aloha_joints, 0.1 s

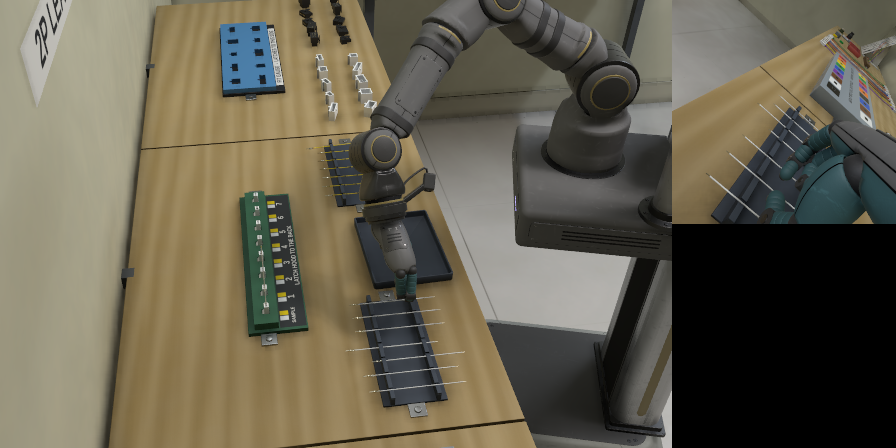R joints -9 49 42 88 8 42 -72, 351 387 845, -11 -3 -99, -28 96 0, 6, tips 15 26 91, 15 52 92, 5 36 62. Torso joints 502. Base. Camera 323 1222 1647, 12 -77 -63, -99 -16 0
[-0.165, 0.860, 0.741, 1.536, 0.144, 0.739, -1.256, 0.07, 0.015, 0.026, 0.091, 0.015, 0.052, 0.092, 0.005, 0.036, 0.062, 0.502, 0.000, 0.000, 0.000]

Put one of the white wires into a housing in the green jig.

[-0.160, 0.868, 0.740, 1.541, 0.143, 0.731, -1.265, 0.07, 0.015, 0.026, 0.091, 0.015, 0.052, 0.092, 0.005, 0.036, 0.062, 0.502, 0.000, 0.000, 0.000]
